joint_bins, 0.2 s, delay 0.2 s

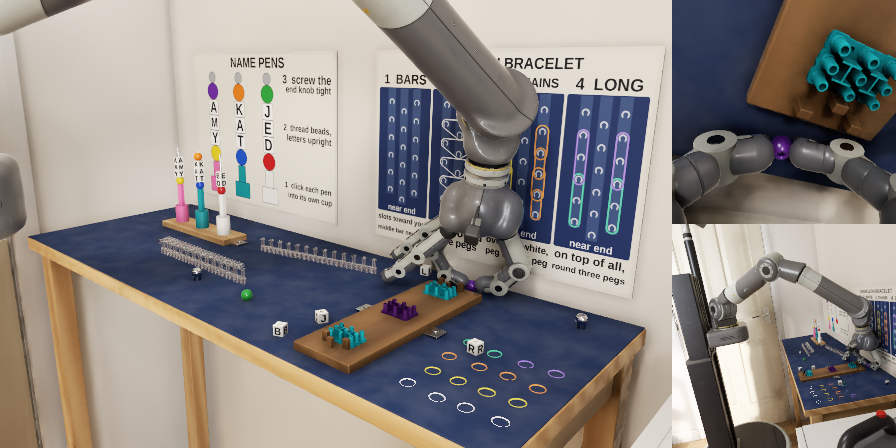R joints 49 63 22 70 -23 54 -152, 656 -366 6, 18 15 -97, -24 96 10, 9, tips 0 -19 158, 30 119 162, 0 14 160, -30 123 158. Torso joints 761. Base. Camera -156 -706 336, 78 57 -26, 59 -81 0

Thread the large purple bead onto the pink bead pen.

128 122 129 133 128 129 128 0 128 128 128 128 127 129 128 128 128 128 124 131 128 128 128 128
